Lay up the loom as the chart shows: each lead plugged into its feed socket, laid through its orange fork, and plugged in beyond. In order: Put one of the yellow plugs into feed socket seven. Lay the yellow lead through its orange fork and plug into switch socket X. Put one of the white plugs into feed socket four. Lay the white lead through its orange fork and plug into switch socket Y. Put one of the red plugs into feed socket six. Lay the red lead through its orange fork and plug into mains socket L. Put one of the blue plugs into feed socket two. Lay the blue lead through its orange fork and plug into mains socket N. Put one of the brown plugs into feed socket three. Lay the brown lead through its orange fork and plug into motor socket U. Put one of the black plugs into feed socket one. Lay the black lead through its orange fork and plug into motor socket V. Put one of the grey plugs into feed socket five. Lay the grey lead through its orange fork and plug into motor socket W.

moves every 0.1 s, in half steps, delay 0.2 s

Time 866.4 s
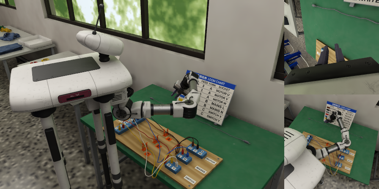C529 R550723649450580533580558482021e560682540

R469518574526474485500
R467518575524472484500
R468518576525474482500
R467518575527474483500
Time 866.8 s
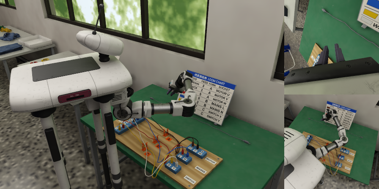C529 R542728667452579538587548511021e559688554

R469518574526474485500
R469518574526474485500
R469518574527474483500
R467520573527474483500
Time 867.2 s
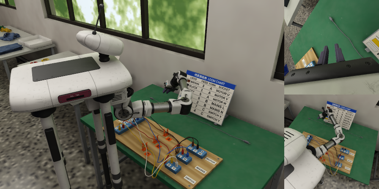C529 R536731681453577543587535533021e557691563

R467520573526474485500
R467520573526474485500
R470524568523476486500
R469528563521480487500
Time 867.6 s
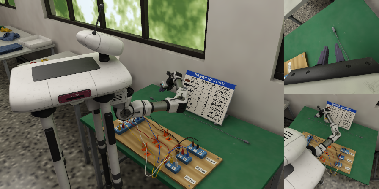C529 R529736698452573548580515557021e551697579

R471538553515486489500
R472546547512490492500
R476554538506494496500
R477556529503496497500
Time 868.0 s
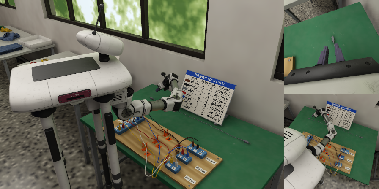C529 R523742708452571551574503567021e546700587

R483544519
R491528511
R498512506
hold
